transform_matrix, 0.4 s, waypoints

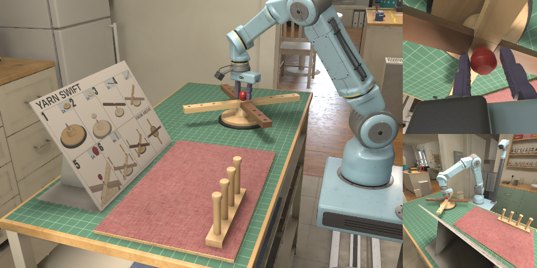R 507 -137 100, -1 0 -100, -92 38 1, 37. Base. Camera 152 1213 551, 32 -86 -40, -94 -34 -2
matrix: -0.384 -0.923 -0.006 0.507 -0.923 0.384 0.000 -0.137 0.002 0.006 -1.000 0.100; gripper: 0.037
base: 0.000 0.000 0.000

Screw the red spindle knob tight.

matrix: 0.474 -0.880 -0.010 0.507 -0.880 -0.474 0.001 -0.123 -0.005 0.008 -1.000 0.100
